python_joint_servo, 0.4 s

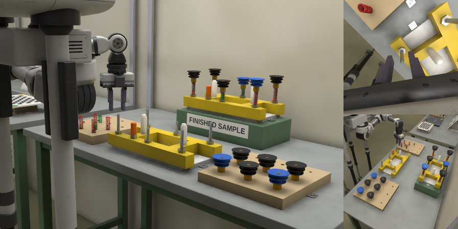R joints -96 100 73 127 72 97 80, 550 187 115, 0 0 -100, 92 -40 0, 32. Torso joints 617. Base. Camera -397 -976 407, 71 67 -21, 69 -72 2
arm.servo_j([-1.683, 1.740, 1.281, 2.221, 1.260, 1.692, 1.403])
arm.gripper.move(0.032)
torso.move(0.617)
base.move(0.000, 0.000, 0.000)

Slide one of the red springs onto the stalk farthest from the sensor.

arm.servo_j([-1.660, 1.708, 1.355, 1.970, 1.361, 1.714, 1.644])
